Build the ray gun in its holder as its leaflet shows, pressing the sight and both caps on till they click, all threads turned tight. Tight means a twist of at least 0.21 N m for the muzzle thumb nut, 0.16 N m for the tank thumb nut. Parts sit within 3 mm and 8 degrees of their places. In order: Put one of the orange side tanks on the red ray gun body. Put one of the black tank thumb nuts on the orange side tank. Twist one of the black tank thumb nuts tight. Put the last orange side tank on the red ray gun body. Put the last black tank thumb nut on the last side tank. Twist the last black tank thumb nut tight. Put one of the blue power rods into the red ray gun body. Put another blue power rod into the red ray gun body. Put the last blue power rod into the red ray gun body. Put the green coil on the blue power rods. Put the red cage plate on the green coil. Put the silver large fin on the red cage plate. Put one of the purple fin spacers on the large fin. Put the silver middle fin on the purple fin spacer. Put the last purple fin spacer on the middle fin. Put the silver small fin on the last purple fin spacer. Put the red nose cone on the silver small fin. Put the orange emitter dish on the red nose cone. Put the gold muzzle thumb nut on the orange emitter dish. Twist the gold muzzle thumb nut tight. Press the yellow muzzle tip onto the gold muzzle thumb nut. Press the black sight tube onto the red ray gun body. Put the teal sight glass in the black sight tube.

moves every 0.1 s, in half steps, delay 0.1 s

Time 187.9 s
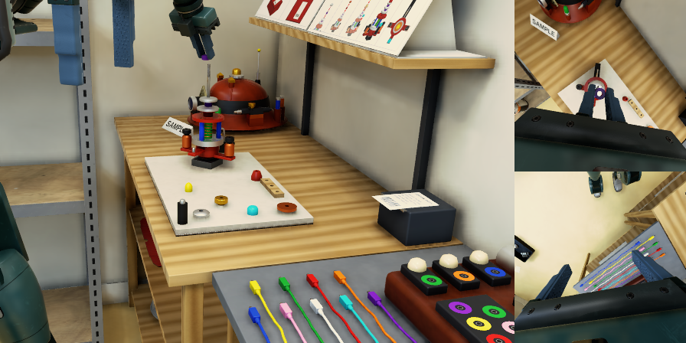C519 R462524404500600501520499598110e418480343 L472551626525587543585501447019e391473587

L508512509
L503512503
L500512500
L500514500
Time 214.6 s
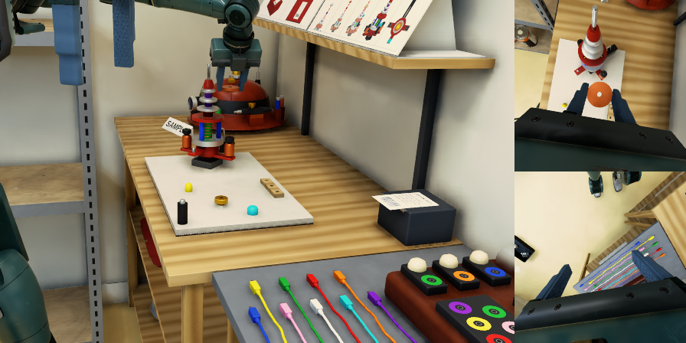C519 R462524404500600501520499598110e418480343 L484562606486587548597501526042e418504592

L454434564500492500500
L457442558501494502500e460474505
L467458545501496502500
L477474532500496500500
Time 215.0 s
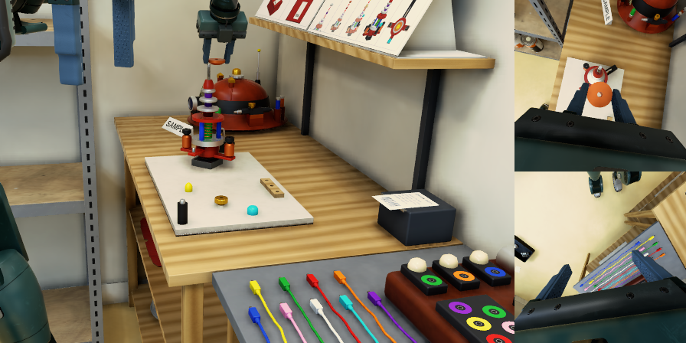C519 R462524404500600501520499598110e418480343 L476550618484587548595501530042e409497594

L488496517
L495512507
L497514503
hold
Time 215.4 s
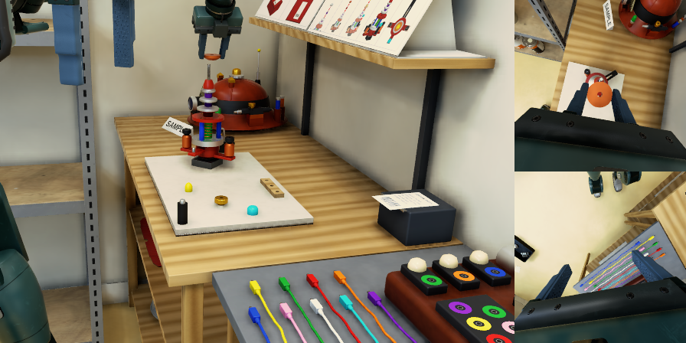C519 R462524404500600501520499598110e418480343 L474550621484587547595501531042e408496594

L500500500
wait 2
L497502513
L492504525
L488504533
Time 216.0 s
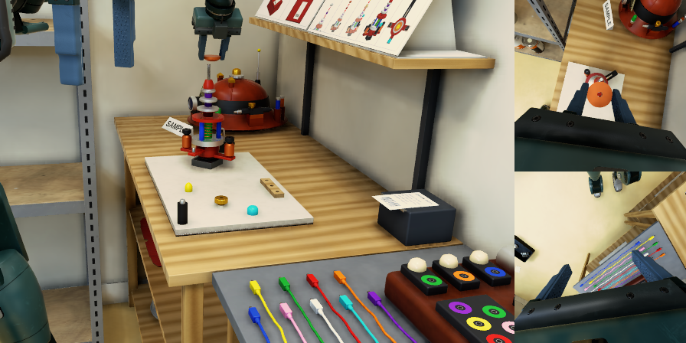C519 R462524404500600501520499598110e418480343 L474551622484587547595501531042e407496594

L490504529
L494506521
L498510510
L498510504
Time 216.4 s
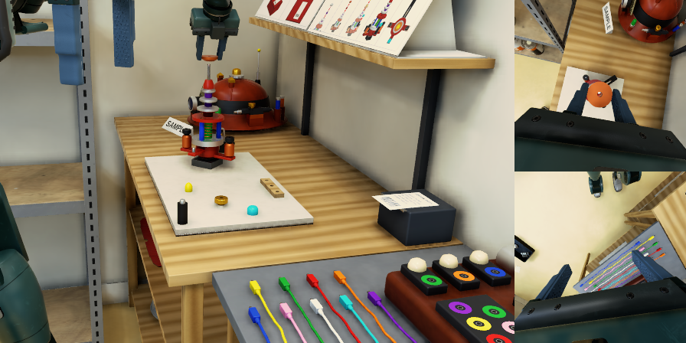C519 R462524404500600501520499598110e418480343 L472552627484587547595501531042e406495594

L498512501
L500514500
L500514500
hold
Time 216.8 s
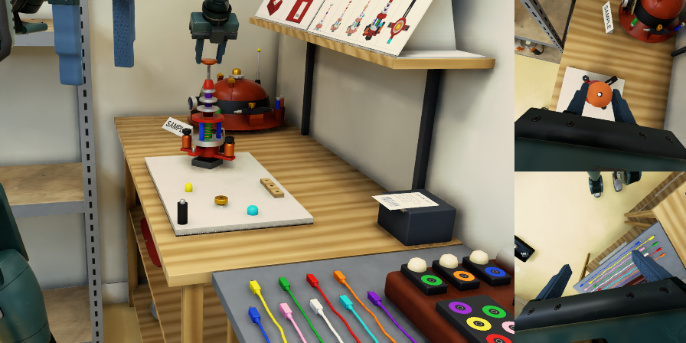C519 R462524404500600501520499598110e418480343 L472555628484587547595501531042e407495594

L500504500
hold
hold
L500522500
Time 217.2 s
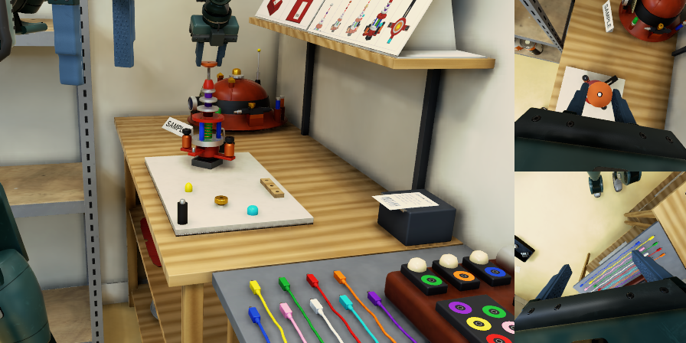C519 R462524404500600501520499598110e418480343 L472555628484587547595501531042e407495594

L500544500
L500544500
L500526500
L500512500
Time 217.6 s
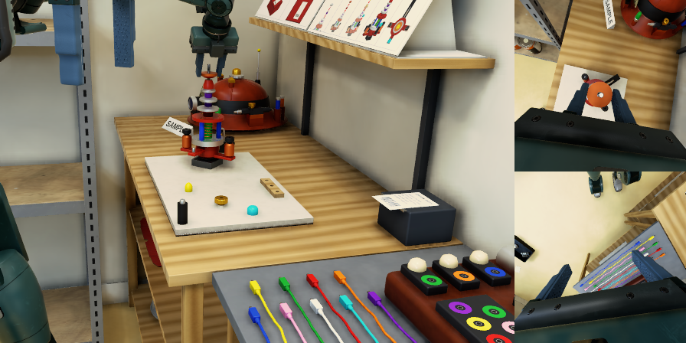C519 R462524404500600501520499598110e418480343 L472563628484586547595501531042e408496594

L500504500502500499510
hold
hold
L500500500
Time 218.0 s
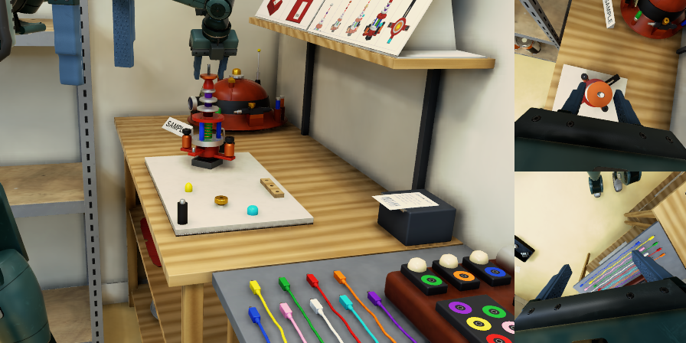C519 R462524404500600501520499598110e418480343 L472564628484586548595500531052e408496594

L500498497
L502486493
L504474486
L508460478
L508456472498498501492
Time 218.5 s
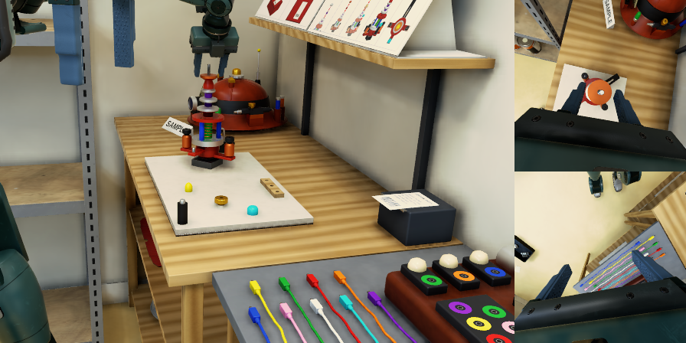C519 R462524404500600501520499598110e418480343 L472560626484586548595500531052e408496594

L507468474498492501500
L507490474497488500500
L506512472496478498500
L505526468495470497500
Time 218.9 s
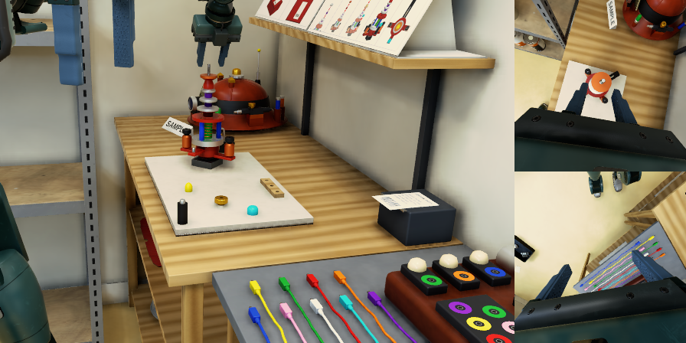C519 R462524404500600501520499598110e418480343 L474555620481587546593501537044e410497594

L504534463492466496500
L504536461492464496500
L504536461493462495500
L504536461493462495500
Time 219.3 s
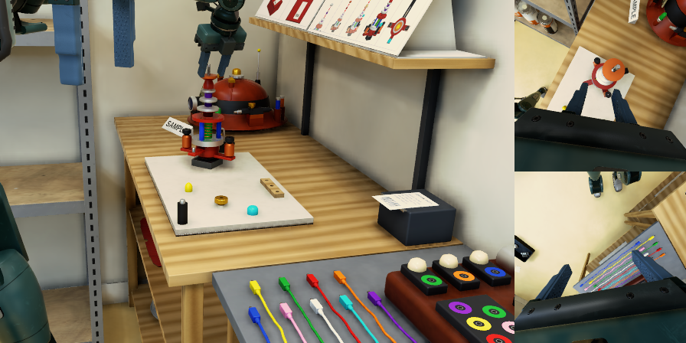C519 R462524404500600501520499598110e418480343 L475562612473590536580500559044e415501593

L505536462492462494500
L507536461494462492500
L507536461495462494500
L505534459495464494500
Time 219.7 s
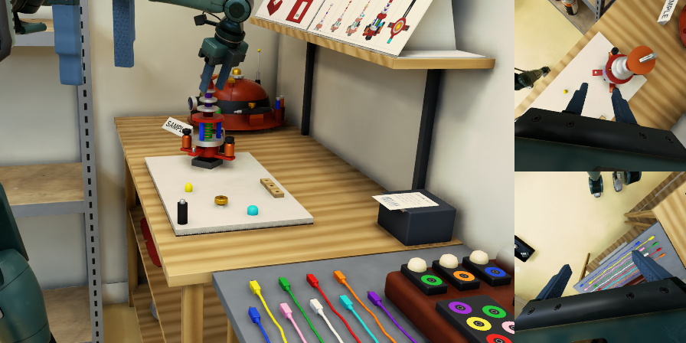C519 R462524404500600501520499598110e418480343 L475569604469592524561500579044e419504592

L507534461496464493500
L507534461495464491500
L508536460495462491500
L509536461496462493500
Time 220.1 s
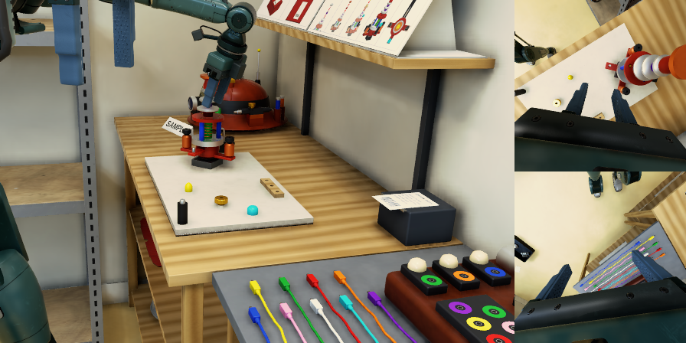C519 R462524404500600501520499598110e418480343 L477577596470594512538500593044e420506592

L509536461498462491500
L508534462498464491500
L508534462498464491500
L508534462500462490500
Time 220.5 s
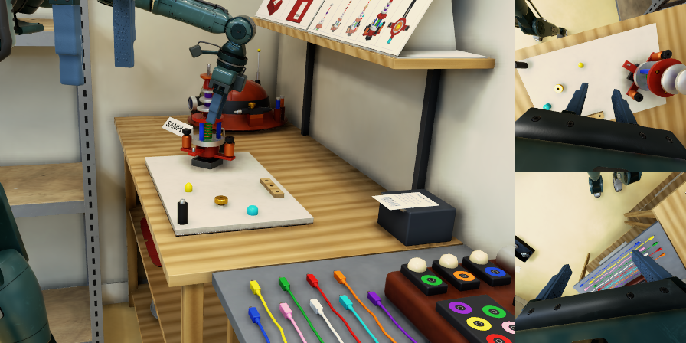C519 R462524404500600501520499598110e418480343 L478584588473596504512500599044e422508591

L509534461500462490500
L509534461501462492500
L509534464501464492500
L510534465501464492500
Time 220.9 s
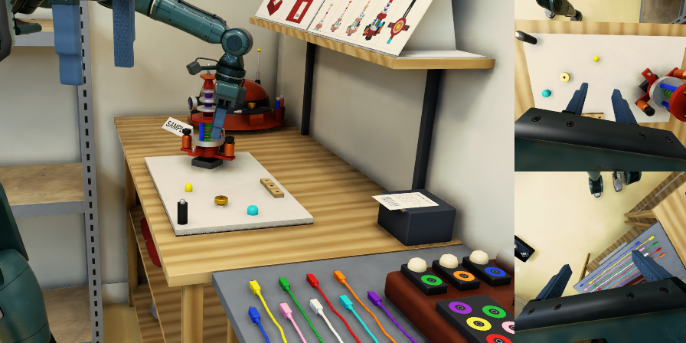C519 R462524404500600501520499598110e418480343 L480591580479598498484499599044e422509591

L509534464502462490500
L509534464504462492500
L509534464504464492500
L510536465504464492500
